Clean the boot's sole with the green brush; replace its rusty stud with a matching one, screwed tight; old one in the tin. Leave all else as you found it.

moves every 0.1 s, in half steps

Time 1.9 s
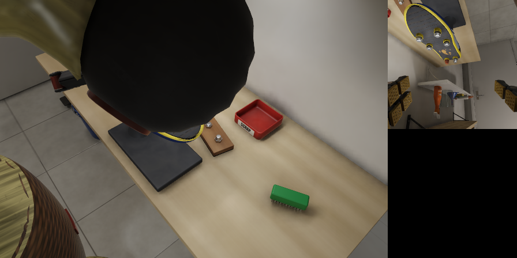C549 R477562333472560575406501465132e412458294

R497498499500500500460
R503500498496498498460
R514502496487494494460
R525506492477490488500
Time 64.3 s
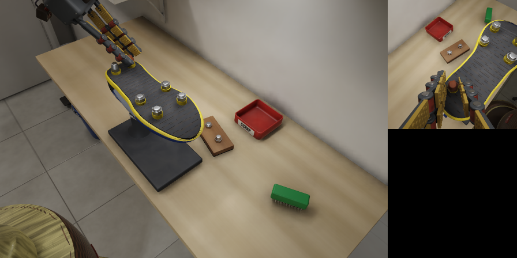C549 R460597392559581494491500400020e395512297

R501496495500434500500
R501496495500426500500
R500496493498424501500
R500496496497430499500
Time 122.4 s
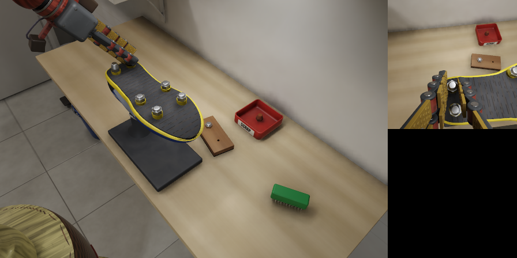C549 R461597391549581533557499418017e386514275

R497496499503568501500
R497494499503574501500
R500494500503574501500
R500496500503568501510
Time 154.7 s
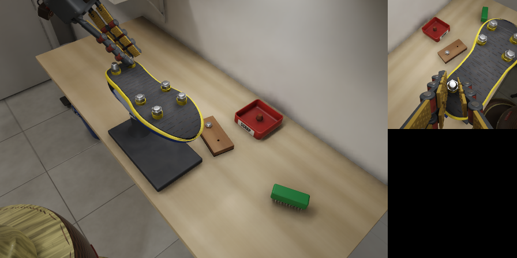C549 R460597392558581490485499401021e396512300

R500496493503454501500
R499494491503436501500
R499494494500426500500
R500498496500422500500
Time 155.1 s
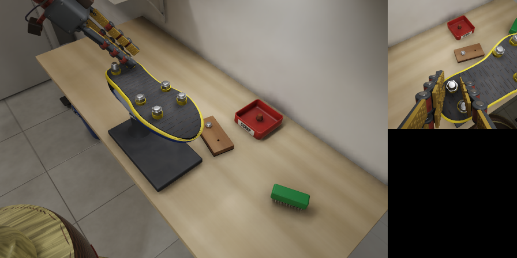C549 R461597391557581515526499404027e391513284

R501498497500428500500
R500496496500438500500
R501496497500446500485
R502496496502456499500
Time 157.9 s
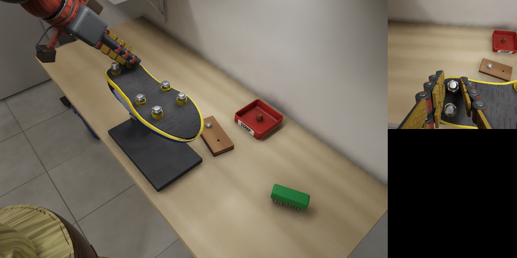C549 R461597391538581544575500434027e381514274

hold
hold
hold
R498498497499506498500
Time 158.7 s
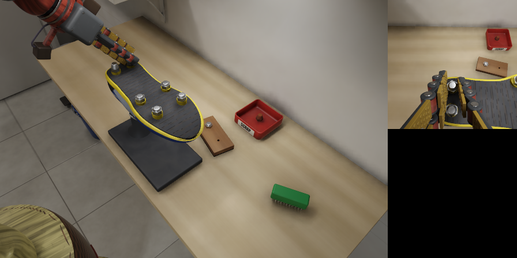C549 R461597391544581539567500425017e383514274

R499496498501524502510
hold
R498496497500508500500
hold
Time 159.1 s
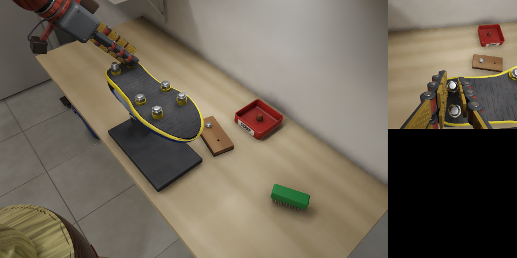C549 R461597391548581534559499419019e385514275

hold
hold
hold
hold
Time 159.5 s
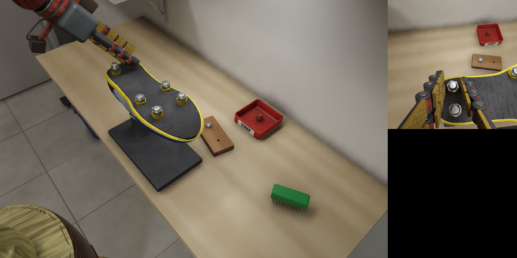C549 R461597391548581534558499418027e385514275

R493476492503500498500
R482456485505500497540
R464448474504504495540
R447456468502508496540
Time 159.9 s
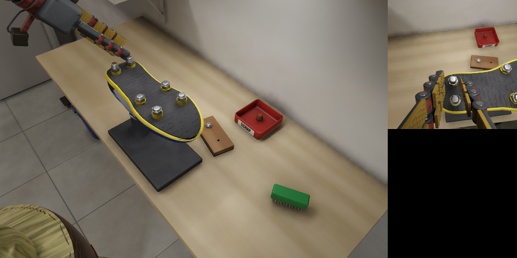C549 R455589388551579535556500417028e384515268

R431460464502510499540
R420464458501512502540
R419468457499512503535
R426472460498512501500
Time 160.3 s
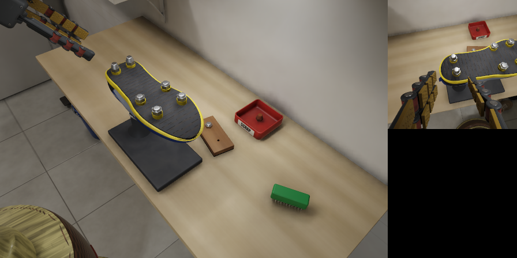C549 R439582379554578531549501413059e389519255

R443476470498510501500
R460482479
R480490489
R493498495499502503500
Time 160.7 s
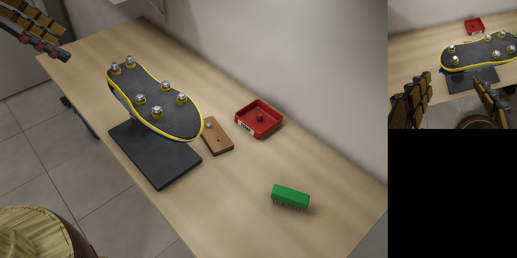C549 R432579376555578529546500411072e397520251

hold
R499498498498500501500
hold
hold
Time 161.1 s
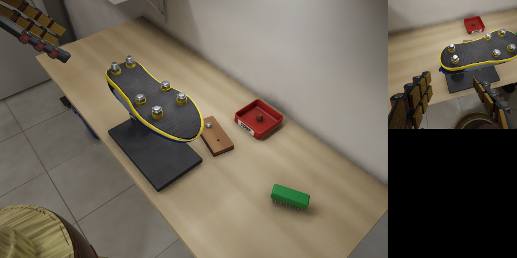C549 R431579376555579528546500411072e396520252

hold
hold
hold
hold
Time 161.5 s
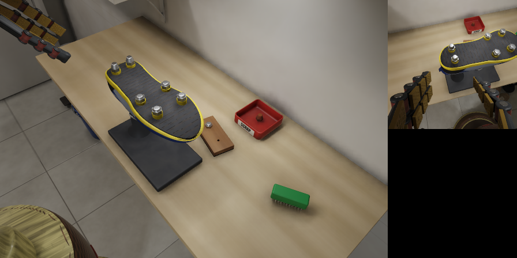C549 R432579376555579528546500411072e396520252

hold
hold
hold
hold
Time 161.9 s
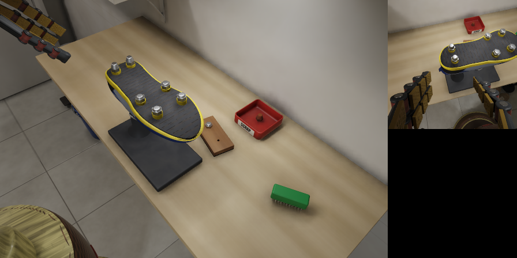C549 R432579376555579528546500411072e396520252

done
